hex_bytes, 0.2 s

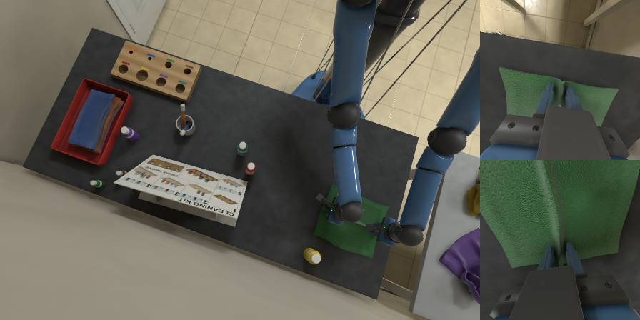R 365 1172 -4, 0 100 0, -38 0 -93, 26. L 548 1172 -79, -1 100 0, -37 -1 -93, 26. Base. Camera 1188, 0 98 18, 100 0 0

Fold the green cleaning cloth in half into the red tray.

7FE7FB806800800800BE6800800800800800800BBD800800800
